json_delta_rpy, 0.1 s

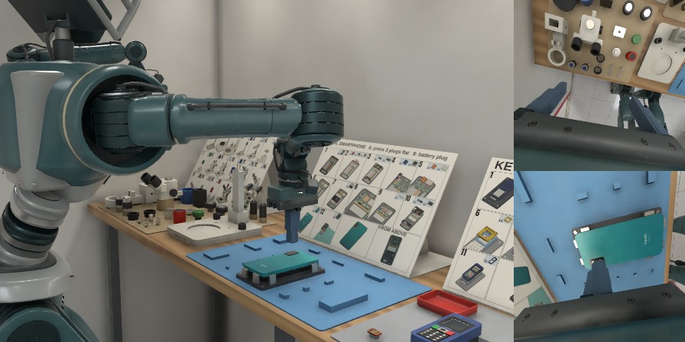R 457 -179 74, 0 0 -100, -100 1 0, 0. L 365 430 295, 0 0 -100, 0 -100 0, 110. Base. Camera -279 -1026 415, 59 79 -17, 80 -60 1

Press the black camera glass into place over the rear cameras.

{"right": {"position": {"x": -7.5, "y": -7.2, "z": 15.9}, "grip": 0.36}}
